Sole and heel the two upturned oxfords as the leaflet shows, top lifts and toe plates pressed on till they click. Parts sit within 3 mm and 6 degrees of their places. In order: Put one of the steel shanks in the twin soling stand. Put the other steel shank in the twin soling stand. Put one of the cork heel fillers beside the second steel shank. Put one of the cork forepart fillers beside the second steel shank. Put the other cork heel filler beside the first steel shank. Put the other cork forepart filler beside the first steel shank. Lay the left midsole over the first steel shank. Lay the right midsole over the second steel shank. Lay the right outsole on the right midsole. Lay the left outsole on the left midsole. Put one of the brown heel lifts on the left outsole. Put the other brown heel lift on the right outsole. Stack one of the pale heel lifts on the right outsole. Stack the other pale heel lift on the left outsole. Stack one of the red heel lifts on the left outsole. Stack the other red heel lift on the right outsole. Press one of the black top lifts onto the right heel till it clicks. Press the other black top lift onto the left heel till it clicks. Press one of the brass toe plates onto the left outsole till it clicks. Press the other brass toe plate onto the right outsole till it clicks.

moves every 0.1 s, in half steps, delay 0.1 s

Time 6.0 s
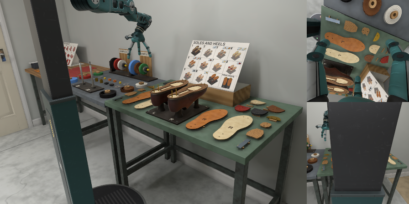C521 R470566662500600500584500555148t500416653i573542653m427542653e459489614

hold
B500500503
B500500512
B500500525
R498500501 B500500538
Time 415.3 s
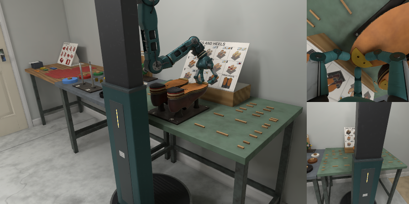C521 R568600584500600500410500544039t500471637i524514637m476514637e495564567

Rt500506500
Ri500500499m501500500
Rt500504500i500500499
Rt500501498i496498497m504498497
Rt500502497i493496497m507496496
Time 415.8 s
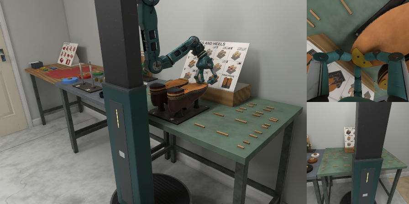C521 R568600584500600500410500544035t500475638i523513637m478513637e495564567

R498500499i492496496
R498496499i492496497
R498494499
hold
hold
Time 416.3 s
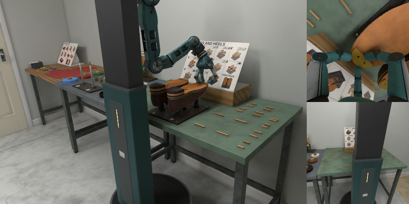C521 R568600584500600500410500544035t500474636i523513638m478513638e495565567

Rt500502499i494497497m506497497
Rt500501500i498499499m502499499
Rt500499500i501500500m499500500
Rt500498500i501501500m499501500
Rt500497500i502501500m498501500
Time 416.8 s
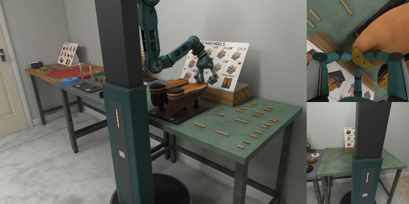C521 R567600584500600500410500544036t500474636i523513638m477513638e495564567

Rt500496500i504502500m496502500
Rt500493503i508504503m492505503
hold
Rt500496503
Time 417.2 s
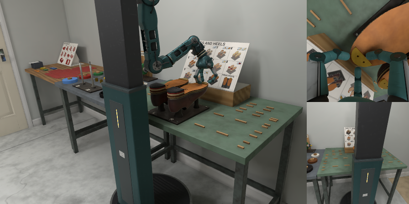C521 R567600584500600500410500544050t500467639i529517640m471517640e495564567

hold
R500498500
R500488500
R502476499t500499501
R508452488
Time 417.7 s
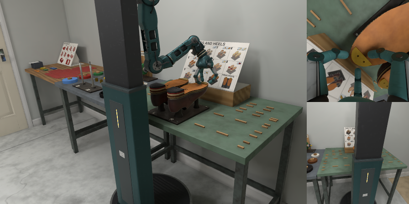C521 R567599584500600500410500544054t500466640i531518641m469518641e495564567

R515430471
R528424450
R536434430
R541458421
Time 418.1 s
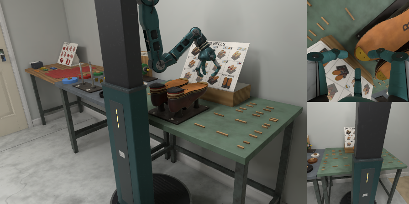C521 R572584576500600500410500544055t500465641i531518641m469518641e505564569

R540480424
R528494442
R517498464
R509500484
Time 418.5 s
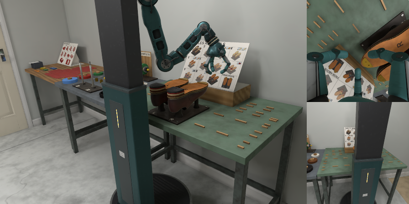C521 R579580562500600500410500544055t500465641i531518641m469518641e511562566

hold
hold
hold
hold
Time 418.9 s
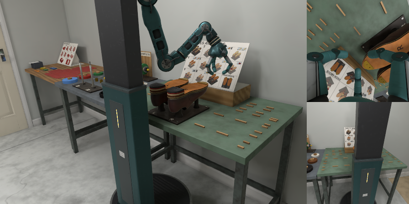C521 R579580561500600500410500544055t500465641i531518641m469518641e511562566

hold
hold
hold
hold
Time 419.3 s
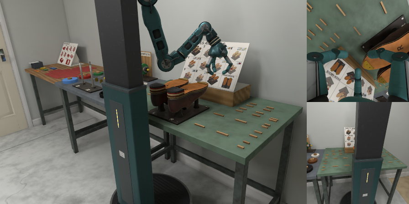C521 R579580561500600500410500544055t500465641i531518641m469518641e511562566

hold
hold
hold
hold
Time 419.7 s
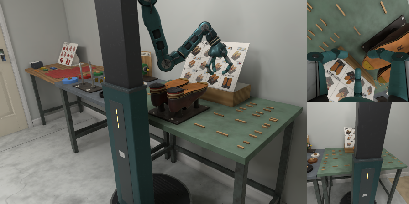C521 R579580561500600500410500544055t500465641i531518641m469518641e511562566

done
